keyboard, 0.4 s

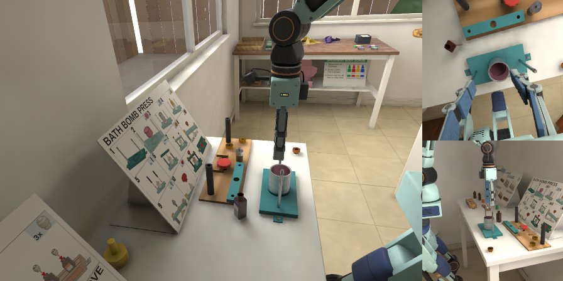R 156 358 577, 0 100 1, 22 -1 97, 71. Base. Camera 533, -3 50 86, 100 5 0

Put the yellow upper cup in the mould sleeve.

> a65 f1 s59 x10
